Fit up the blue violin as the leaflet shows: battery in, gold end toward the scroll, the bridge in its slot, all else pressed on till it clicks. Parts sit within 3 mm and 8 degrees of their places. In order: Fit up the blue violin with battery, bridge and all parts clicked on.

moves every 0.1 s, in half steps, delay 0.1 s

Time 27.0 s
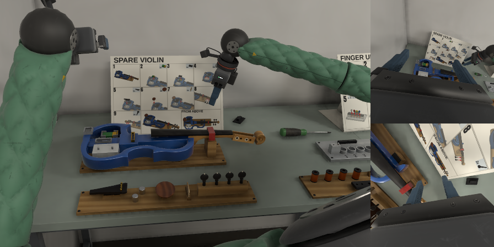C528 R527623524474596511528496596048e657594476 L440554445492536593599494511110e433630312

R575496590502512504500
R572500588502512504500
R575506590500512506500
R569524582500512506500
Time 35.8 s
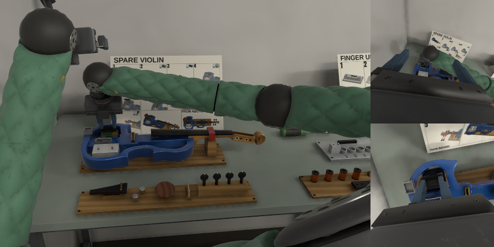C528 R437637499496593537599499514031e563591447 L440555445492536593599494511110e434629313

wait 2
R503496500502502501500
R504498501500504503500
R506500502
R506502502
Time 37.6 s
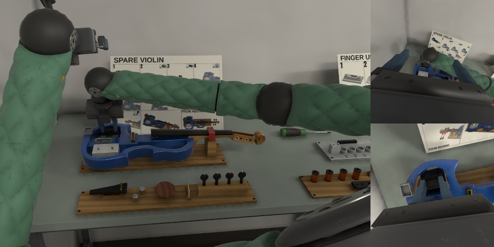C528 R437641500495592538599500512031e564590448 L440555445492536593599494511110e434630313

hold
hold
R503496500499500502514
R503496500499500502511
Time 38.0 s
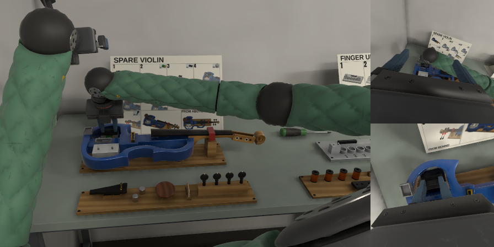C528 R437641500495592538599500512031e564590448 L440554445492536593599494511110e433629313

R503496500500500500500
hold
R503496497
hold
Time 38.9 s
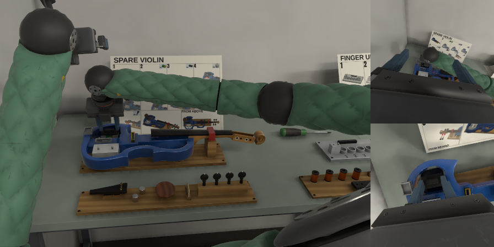C528 R438638499495593538599500514042e565590449 L440555445492536593599494511110e433629313

R541470417500486503500
R549486402500488500500
R550494395500488500488
R548498397500488500500
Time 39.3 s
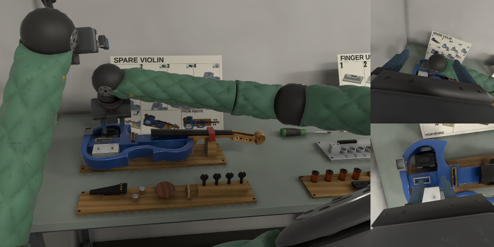C528 R446633482490592538597501523042e577594456 L440554445492536593599494511110e434629313

R551502394500486500500e534542503
R551500394501486498500
R551502394501486498500e528516508
R550504398500486500500e525494516
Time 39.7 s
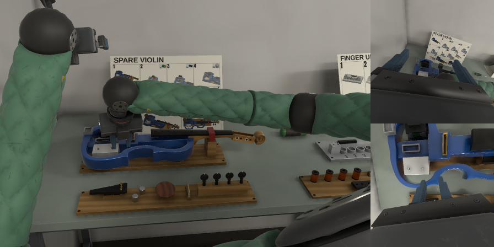C528 R455633461486592538595501533030e586601459 L440554445492536593599494511110e434629313

R550510398500486500500e522502511
R548522404500486500500
R543534413500486500500
R530542437501486498500
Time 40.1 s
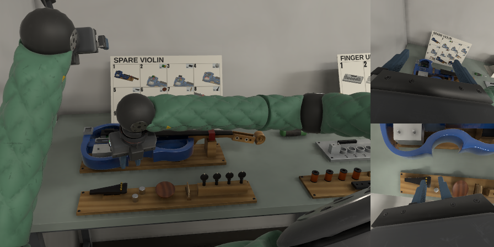C528 R465637441482591537591501542030e593602461 L440554445492536593599494511110e434629313

R518540463503490500500
R509534484502492501500
R506524492
R504514498500496500500
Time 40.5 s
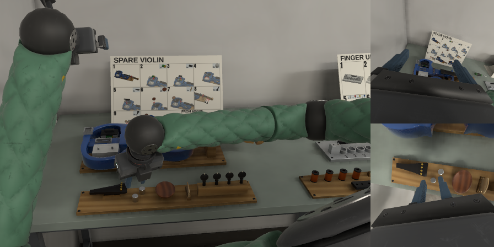C528 R468645434479591537588501548030e596607461 L440555445492536593599494511110e434629313

R503508497
R501504498
R503504497
hold
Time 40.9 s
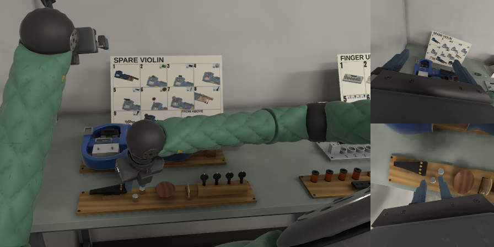C528 R468647434479591537587500550030e596608460 L440554445492536593599494511110e434629313

hold
hold
R503496500
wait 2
R504496501
hold
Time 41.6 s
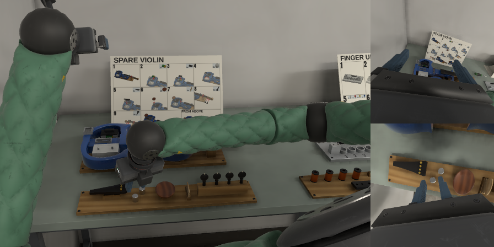C528 R468648434479591537587500549030e597609460 L440554445492536593599494511110e434629313

hold
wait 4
R498520499
R496540499
R498542499
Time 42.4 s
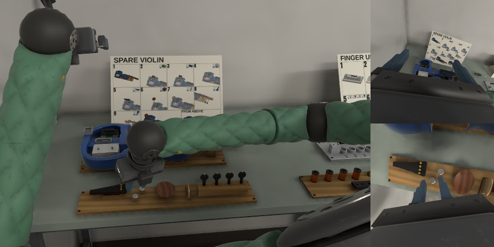C528 R468649434479591537587500549030e597609460 L440554445492536593599494511110e434629313

R500528500500502500500
R503520500
R503514497
R504506498
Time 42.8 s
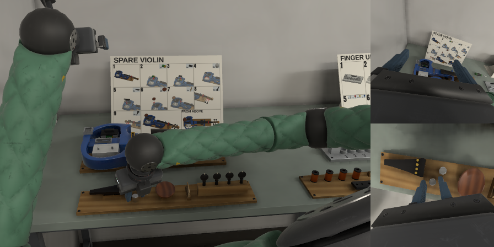C528 R467657434479591537587500549030e597612458 L440555445492536593599494511110e434629313

hold
hold
R501496498500500500470
hold
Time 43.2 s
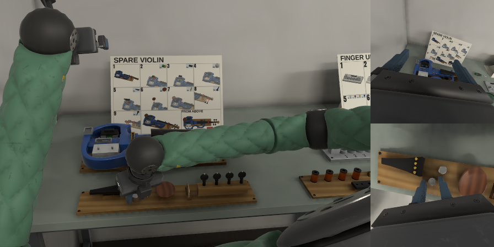C528 R468658434479591537587500549030e597613458 L440554445492536593599494511110e434629313

hold
hold
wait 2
R502468501
R499438504
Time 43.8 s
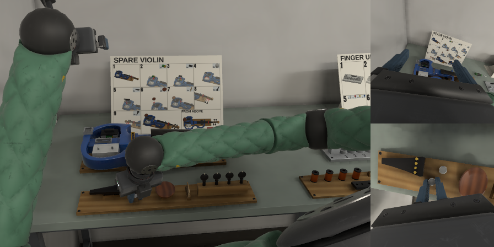C528 R467658434480591537587500549016e597613458 L440554445492536593599494511110e434629313

R487414515
R475410529
R459416549
R447434562
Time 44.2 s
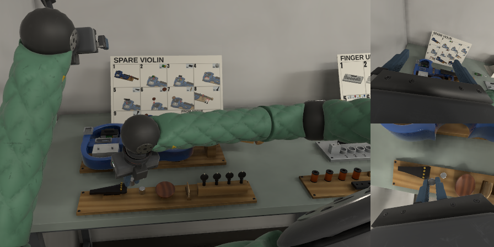C528 R464643437480591537587500549016e594606460 L440554445492536593599494511110e434629313

R438452570
R435464576
R433474579
R434478578
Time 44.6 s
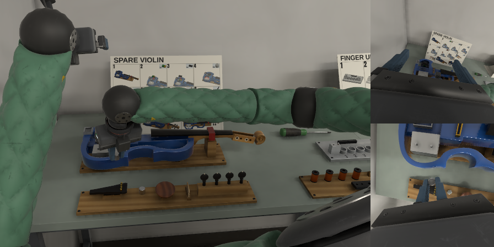C528 R452633452480591536587500549016e585596460 L440555445492536593599494511110e434629313

R439488569
R451494558
R465502541
R478508529
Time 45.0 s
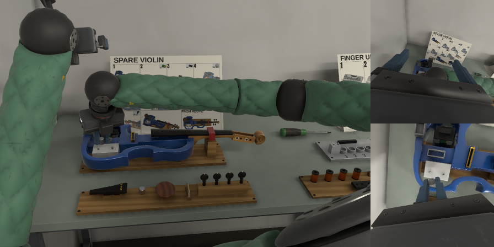C528 R439631466480591536587500549016e576590457 L440555445492536593599494511110e434629313

R490512515
R498512506
R503508500
R504506498
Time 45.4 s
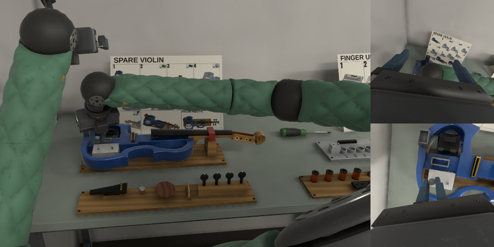C528 R435633470480591537587500549016e573590455 L440554445492536593599494511110e434629313

hold
R503500500
R503498500
hold
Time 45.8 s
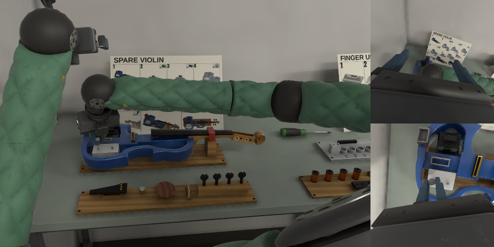C528 R435634470480591537587500549016e574591455 L440554445492536593599494511110e434629313

R504498498
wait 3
R503500497
R503504497
R503508497
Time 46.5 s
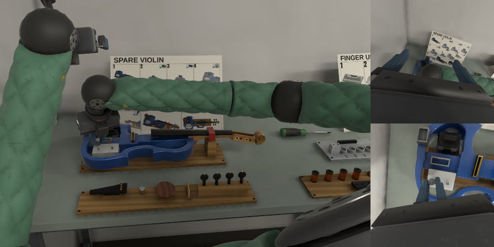C528 R435635470480591537587500549016e574591455 L440554445492536593599494511110e434629313

R504508498
R504508498
R503508500
R503506500
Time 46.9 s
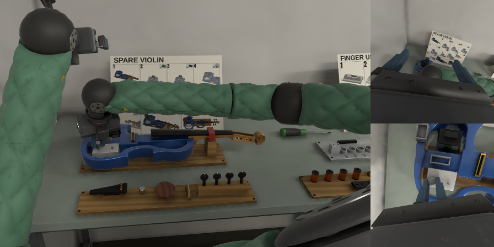C528 R435637470480591537587500549016e574592455 L440555445492536593599494511110e434629313

R503504500
R503500500
hold
R504498498
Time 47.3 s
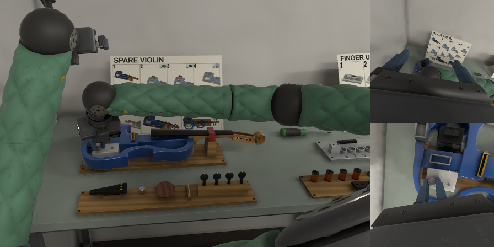C528 R435639470480591537587500549016e574593454 L440555445492536593599494511110e434629313

hold
R503500500
hold
R503502500
hold
R504502498
R504504498
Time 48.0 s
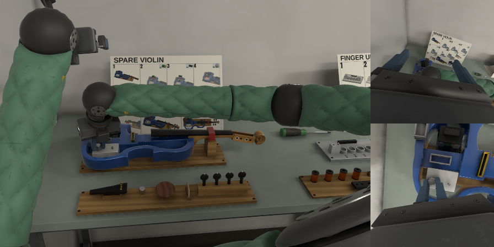C528 R435640470479591537587500549016e574593454 L440554445492536593599494511110e434629313

hold
R504506498
R504508498
R504496498500500500500
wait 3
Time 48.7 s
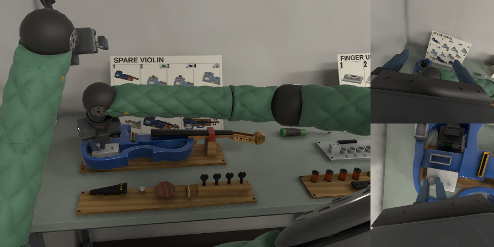C528 R435640470479590537587500549016e574593454 L440555445492536593599494511110e434630313

hold
hold
R504496498498500499515
R504496498498500499509
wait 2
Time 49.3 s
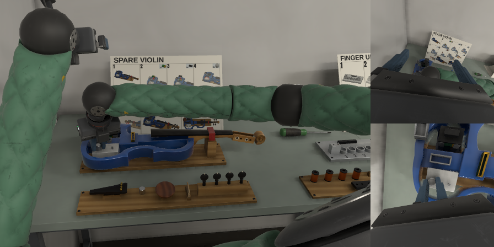C528 R435640470480591537587500549028e574593454 L440554445492536593599494511110e433629313

hold
hold
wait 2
R507474495
R515452489
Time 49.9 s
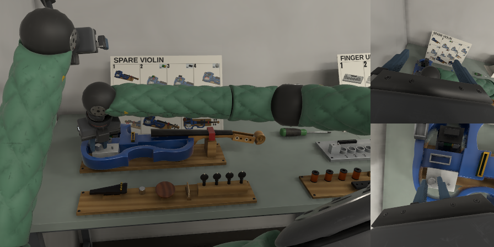C528 R435640470480591537587500549025e574593454 L440554445492536593599494511110e434629313

R542452470
R571472447
R586490436
R590500432500500500505
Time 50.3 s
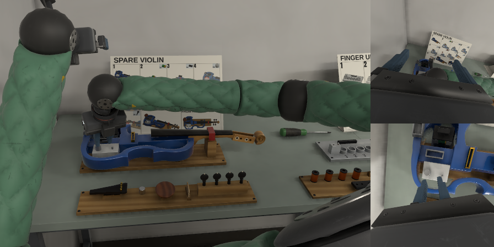C528 R443632464480591537587500549025e580592459 L440555445492536593599494511110e434629313

R591512430
R588520433 L501498498
R579534438
R571542445
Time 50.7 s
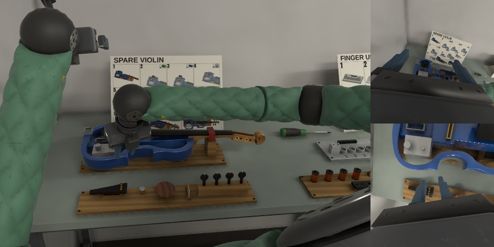C528 R461634451479590537587500549030e593598464 L440554445492536593599494511110e434629313

R551548459
R530542481
R515534489
R507522495
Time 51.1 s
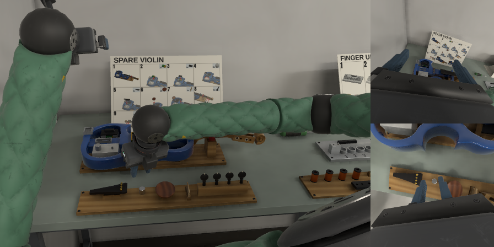C528 R471643442479591537587500549030e601605464 L440554445492536593599494511110e434630313

R504514498499498502500
R503508500
R504504498
R504504498
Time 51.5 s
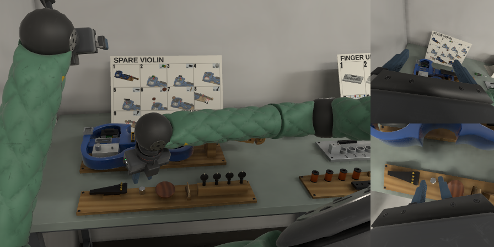C528 R472647442479591536587501550030e602607464 L440555445492536593599494511110e434630313

hold
hold
hold
R500518500501502498494
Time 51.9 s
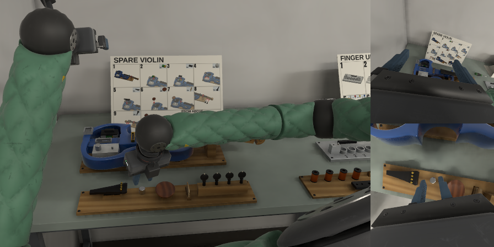C528 R472648442479591536587501550030e603607463 L440555445492536593599494511110e434630313

R499536502
R500540500
R502526501
R501518498
